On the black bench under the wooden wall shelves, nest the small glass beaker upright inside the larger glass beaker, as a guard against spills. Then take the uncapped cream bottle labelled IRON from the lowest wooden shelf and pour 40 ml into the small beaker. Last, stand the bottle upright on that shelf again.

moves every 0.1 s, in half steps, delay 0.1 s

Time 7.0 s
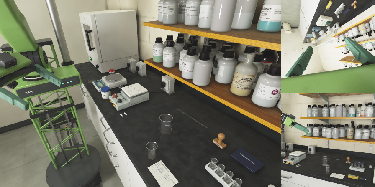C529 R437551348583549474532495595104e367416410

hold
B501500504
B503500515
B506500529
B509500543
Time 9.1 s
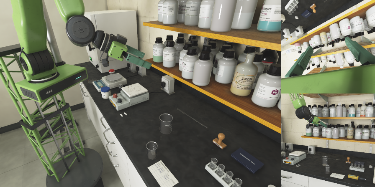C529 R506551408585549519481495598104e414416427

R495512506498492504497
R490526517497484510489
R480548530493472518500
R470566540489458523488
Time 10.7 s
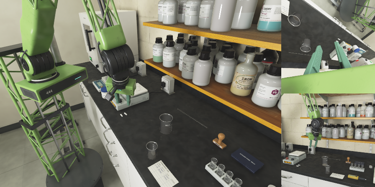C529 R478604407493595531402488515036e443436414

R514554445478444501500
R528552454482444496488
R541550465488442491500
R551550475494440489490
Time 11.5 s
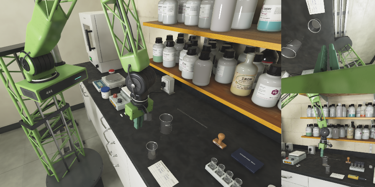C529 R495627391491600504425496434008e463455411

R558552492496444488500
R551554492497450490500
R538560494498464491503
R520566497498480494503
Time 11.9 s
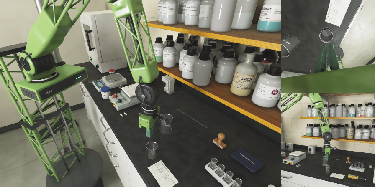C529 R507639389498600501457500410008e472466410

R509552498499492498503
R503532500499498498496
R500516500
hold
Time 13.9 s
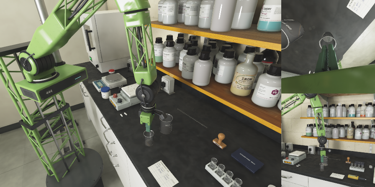C529 R506649410499600500467500405005e483473420

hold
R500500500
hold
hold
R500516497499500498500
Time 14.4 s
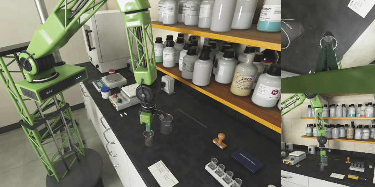C529 R506649411499600500467500405005e483473421

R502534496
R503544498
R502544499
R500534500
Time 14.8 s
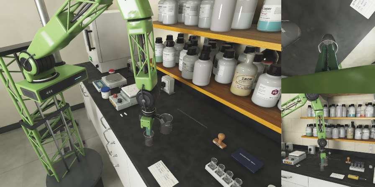C529 R506656410500600500467500405005e486478419

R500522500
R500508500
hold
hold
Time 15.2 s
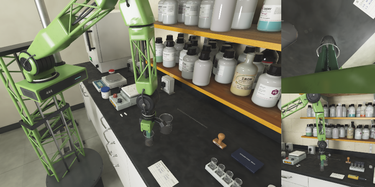C529 R506660410500600500467500405005e489483418

R500500500500500500520
hold
hold
hold
hold
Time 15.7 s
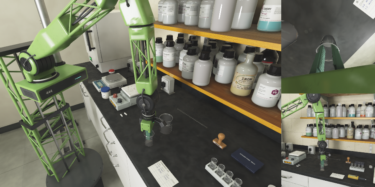C529 R506660410500600500467500405021e489483418

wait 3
R500490500
R500474500
R500448500
R501424502
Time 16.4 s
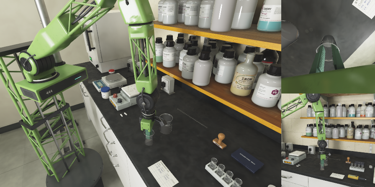C529 R506658410500600500467500405021e488480418

R505412506
R512416513
R524432522
R538450534
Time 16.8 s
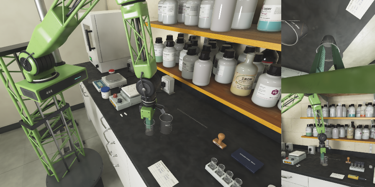C529 R508640412500600500467500405021e479465424

R553468548
R566486559
R569498563
R568500562
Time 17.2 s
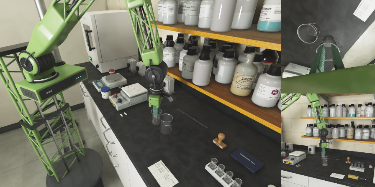C529 R519632422500600500467500405021e480461435

R555498551502498499500
R537500533
R519500516
R509500508
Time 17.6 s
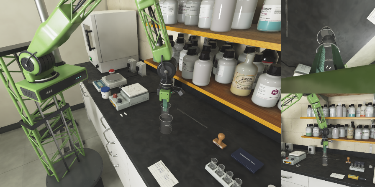C529 R531632433500600500468500405021e485463444

R502500503
hold
hold
hold
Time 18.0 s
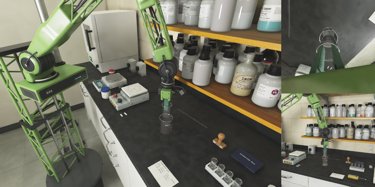C529 R532632434500600500468500405021e485464445

R499510498
R499524498
R500544497
R499560498
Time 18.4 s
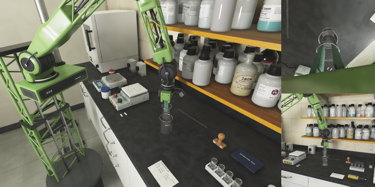C529 R532636433500600500468501405021e486465445

R500568500
R500570500
R500564500
R500554500
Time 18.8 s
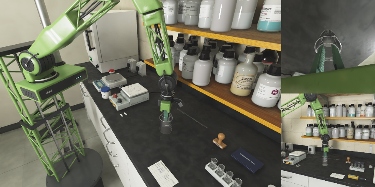C529 R532651433500600500468500405021e494477443

R500538500
R500524500
R500514500
R500506500
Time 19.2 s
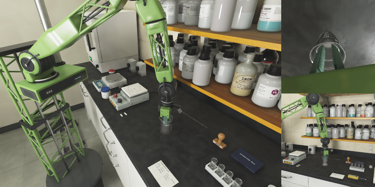C529 R532659433500600500468500405021e498485441

R500502500
hold
hold
R500500500500500500490
R500500500500500500490
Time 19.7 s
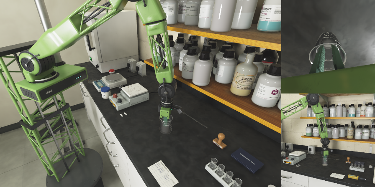C529 R532659433500600500468501405021e499485441

R502500499500500500490
R502500499500500500496
R500500500
hold
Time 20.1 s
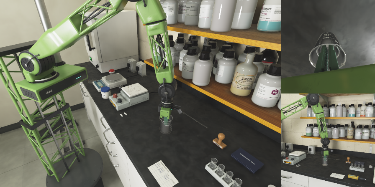C529 R532659433500600501468501405006e499485441

R500490500
R500474500
R500452497499500498500
R505428494498500497500
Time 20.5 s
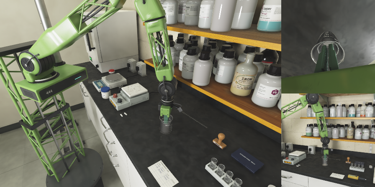C529 R532655433501600500468501405006e497483442

R514420482494498489505
R525430467493496480500
R534440455491494474515
R540444453489494471500
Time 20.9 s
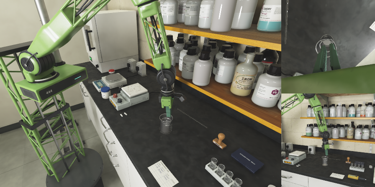C529 R536639428512599496470500405013e489470442

R538446457490494470517
R534448462491492472500
R531448465493492473519
R532440466491494472500
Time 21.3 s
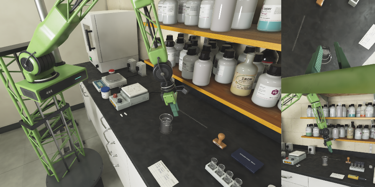C529 R544627418533594491475499403037e482462438

R533430468492492469520
R533422471492490466500
R529418476494490465520
R527414480495490466500
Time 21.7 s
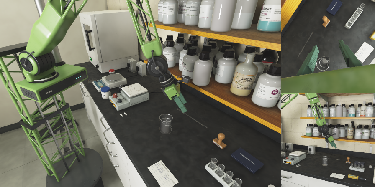C529 R551611412556582488482499402065e474454435

R523412483495488466514
R517408490497488465500
R512408493497488465500
R509408498498486467500
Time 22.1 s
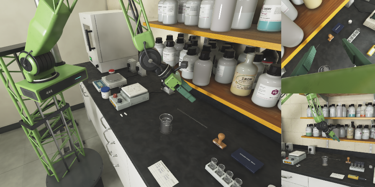C529 R556591409576565492490499401084e465446433

R505412504499486468500
R502430503499490476500
R501454502501494484500
R501476502501496492500
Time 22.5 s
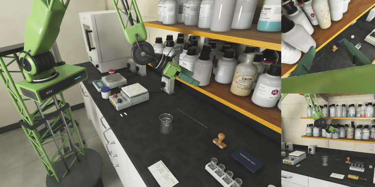C529 R557574409588548498498499400084e457439431

R500492500499498496500
R500498500
hold
hold
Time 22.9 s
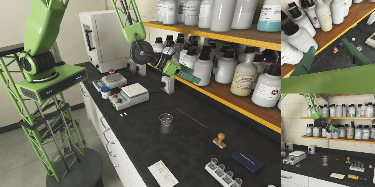C529 R557572409589545499500499400084e455439431

R514502499
R534506499
R560510500
R581510502
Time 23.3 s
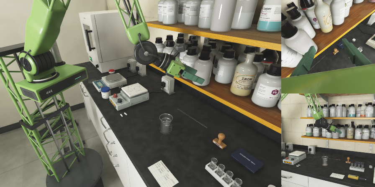C529 R562572409589545499500499400084e457440431

R596512502503500500500
R602512500
R602510500
R598508502
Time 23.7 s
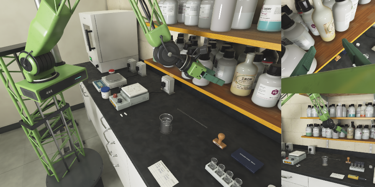C529 R584575409589546500500501400084e467448432

R590508501499500498500
R576506499
R560504500
R546502501
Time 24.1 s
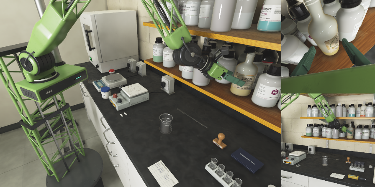C529 R602577409589545500500500400084e476457434

R536500498
R533500498
R524502499
R516502501
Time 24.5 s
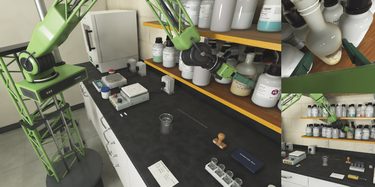C529 R611577409589545500500500400084e480462434

hold
hold
hold
R500498500500500500497
hold
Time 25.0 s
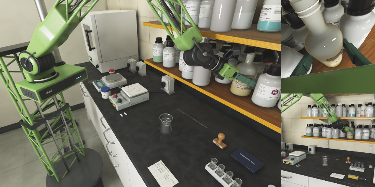C529 R612577409589545500500500400083e481463435

R501500502500500500484
hold
hold
hold
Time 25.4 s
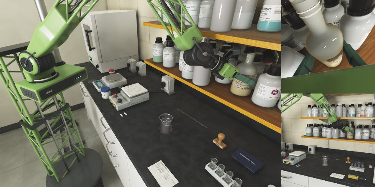C529 R612577409589545500500500400072e481463435

R500500500500500500492
hold
R498496501
R497490500
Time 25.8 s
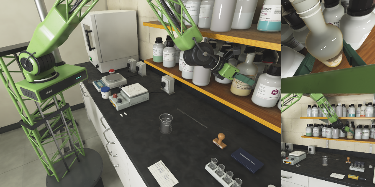C529 R612577409589545500500500400072e481463435

R480484500
R453486500
R428488501
R413494500
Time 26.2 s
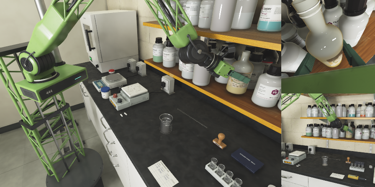C529 R605574410589545500500500400072e478459435

R404496498
R403496500
R404496501
R406496500
